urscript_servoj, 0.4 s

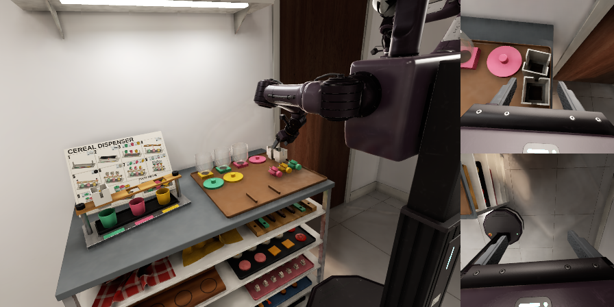R joints 7 144 -7 102 -78 52 97, 361 -470 1210, 0 0 -100, 7 -100 0, 110. L joints 90 6 -111 77 -56 -33 -22, 628 -22 906, 64 0 -77, 0 -100 0, 74. Torso joints 744. Base. Camera -355 761 1355, 84 -40 -36, -46 -89 -8
servoj([0.1275, 2.5102, -0.1304, 1.7871, -1.3602, 0.9138, 1.6952]) # right
rq_move(0) # right
servoj([1.5733, 0.1100, -1.9345, 1.3504, -0.9754, -0.5813, -0.3791]) # left
rq_move(83) # left
set_torso([0.744])
set_base([0.000, 0.000, 0.0000])

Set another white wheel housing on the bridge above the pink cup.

servoj([1.5648, 0.1077, -1.9406, 1.3434, -0.9643, -0.5846, -0.3838]) # left
set_base([0.000, 0.000, -0.0003])
